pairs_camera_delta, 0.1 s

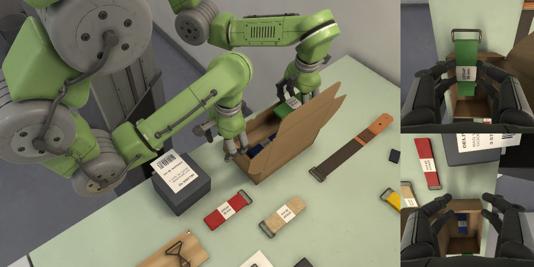R 63 29 791, 2 58 82, -59 -65 48, 56, tips 18 -36 147, 18 36 146, -18 36 147, -18 -35 146. L 273 -90 871, 7 53 84, 57 67 -47, 32, tips 18 22 146, 18 -26 146, -18 -26 146, -18 22 146. Base. Camera 785, -1 -58 -81

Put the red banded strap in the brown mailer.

R: position x=-24 y=+33 z=-21 rotation rx=-0.3 ry=-0.4 rz=+0.3 grip=+1 thumb thumb_x=+0 thumb_y=+0 thumb_z=+0 index index_x=+0 index_y=+0 index_z=+0 middle middle_x=+0 middle_y=+0 middle_z=+0 ring ring_x=+0 ring_y=+0 ring_z=+0 | L: position x=-45 y=+28 z=-13 rotation rx=-1.5 ry=-1.2 rz=+1.1 grip=-15 thumb thumb_x=+0 thumb_y=-17 thumb_z=-6 index index_x=+0 index_y=+26 index_z=-9 middle middle_x=+0 middle_y=+26 middle_z=-9 ring ring_x=+0 ring_y=-23 ring_z=-9 | base forward=+0 left=+0 turn_left=+0.0
